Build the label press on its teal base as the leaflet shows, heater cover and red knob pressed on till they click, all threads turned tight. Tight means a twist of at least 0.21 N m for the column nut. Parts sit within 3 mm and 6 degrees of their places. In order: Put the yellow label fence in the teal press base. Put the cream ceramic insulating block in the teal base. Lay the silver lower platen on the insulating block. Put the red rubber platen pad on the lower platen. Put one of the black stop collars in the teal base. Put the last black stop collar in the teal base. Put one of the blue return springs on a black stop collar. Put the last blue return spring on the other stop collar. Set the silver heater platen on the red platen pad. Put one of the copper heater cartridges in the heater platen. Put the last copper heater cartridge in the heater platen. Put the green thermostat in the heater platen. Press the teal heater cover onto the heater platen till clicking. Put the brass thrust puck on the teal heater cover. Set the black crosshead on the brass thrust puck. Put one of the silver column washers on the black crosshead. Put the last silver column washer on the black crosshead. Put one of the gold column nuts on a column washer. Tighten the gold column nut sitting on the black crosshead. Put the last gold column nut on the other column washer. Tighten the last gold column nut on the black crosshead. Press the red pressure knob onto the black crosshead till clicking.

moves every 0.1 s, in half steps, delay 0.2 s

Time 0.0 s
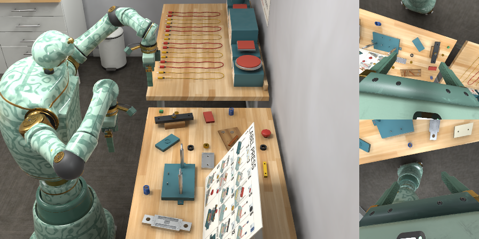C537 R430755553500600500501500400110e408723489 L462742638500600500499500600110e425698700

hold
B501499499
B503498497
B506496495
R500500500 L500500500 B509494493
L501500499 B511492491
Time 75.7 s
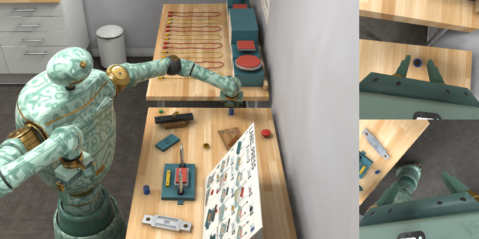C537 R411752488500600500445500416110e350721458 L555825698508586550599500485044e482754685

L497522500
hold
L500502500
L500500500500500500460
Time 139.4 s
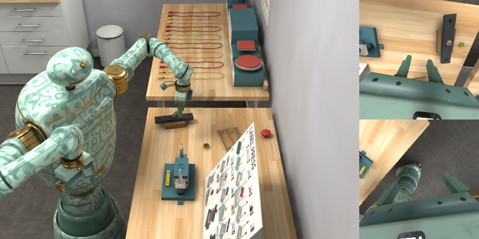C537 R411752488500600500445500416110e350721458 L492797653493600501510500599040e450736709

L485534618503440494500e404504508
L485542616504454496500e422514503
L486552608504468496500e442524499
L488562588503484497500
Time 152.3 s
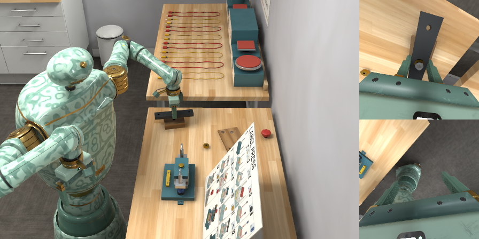C537 R411752488500600500445500416110e350721458 L484817677500600502492498600039e424741713

L533430400500568497500e591494488
L530432398500568497500e602494479
L525434397499568499500e606500469
L522434391499570499500
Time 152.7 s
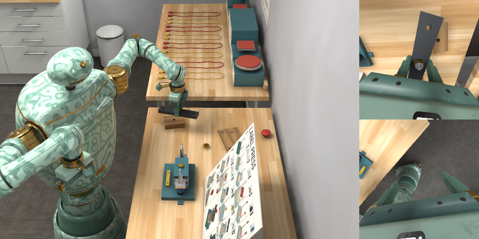C537 R411752488499600500445500416110e350721458 L490802658501600502537498593039e439739712

L517440389500568497500
L512444385500568497500
L506454382499568499500e616498419
L500466380499568499500e605492404
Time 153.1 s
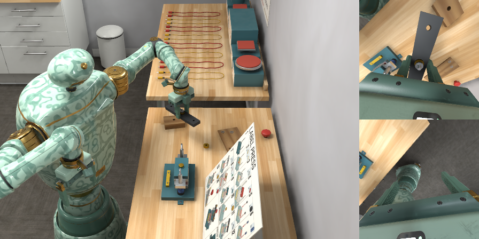C537 R411752488499600500445500416110e350722458 L494789633502600500579498562039e463739703

L496478376500568497500e597492391
L494492374500564497500e586498383
L492506374499546499500
L492518377497526500500
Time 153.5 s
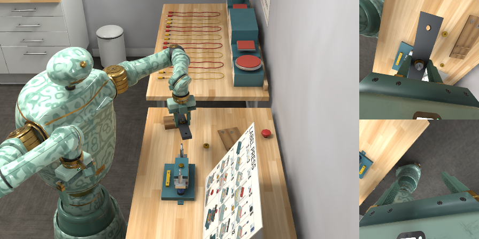C537 R411752488499600500445499416110e350721458 L494783606503600499599497514039e487738682

L493528391499510499500
L495534410
L497536446
L499532480
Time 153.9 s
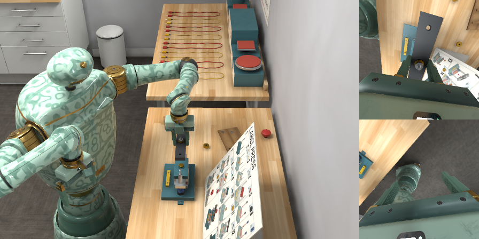C537 R411752488499600500445500416110e350721458 L492788580502600499600498496039e500740655

L501518499
hold
hold
L499498501
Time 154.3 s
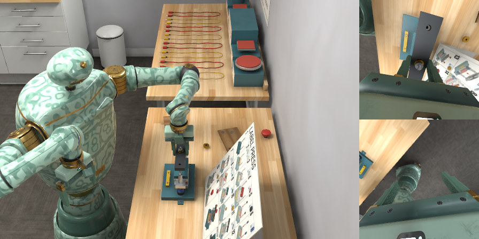C537 R411752488499600500445500416110e350721458 L491793575502600498600497496039e501744648

hold
L499502501502500504500
L497506500503500505500
L499510499
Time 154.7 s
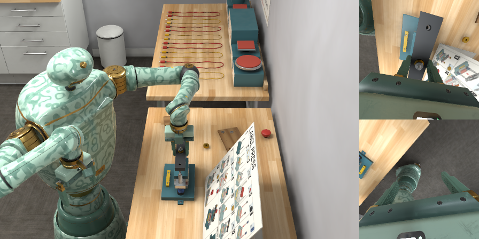C537 R411752488499600500445500416110e350721458 L491794575502600498600498496039e501744648

L500512500
L499514501
L499518501
L499520501
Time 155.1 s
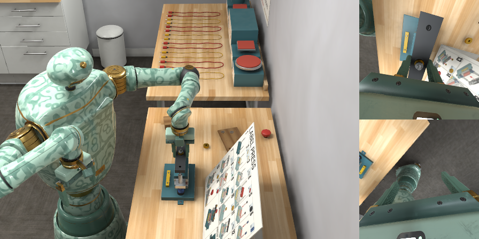C537 R411752488500600500445500416110e350721458 L491797575500600499600500496039e501745647

L499520501
L499518501
L500514500
L500508500
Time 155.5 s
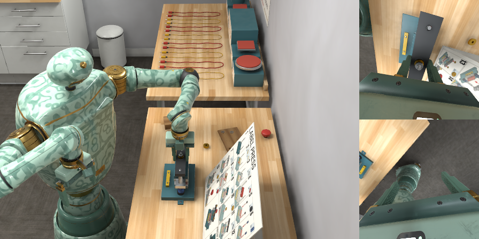C537 R411752488499600500445500416110e350721458 L491802575500600499600500496039e501748648

hold
L499500501
hold
L499502501501500501518
hold
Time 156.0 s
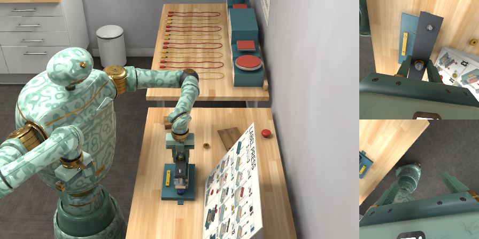C537 R411752488500600500445500416110e350721458 L491803575500600499600500496039e500750648

hold
hold
L500496500
L500482500
L500464500499498499500
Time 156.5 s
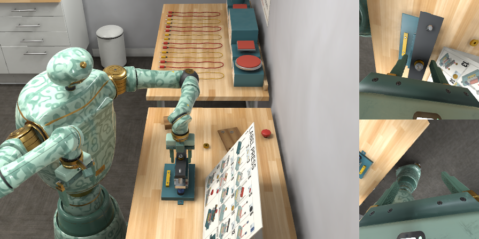C537 R411752488499600500445500416110e350721458 L491804575499600500600501496057e500750647

L500446503499488499500
L508432509500476500465
L526426531501460501500
L545430554501444501500
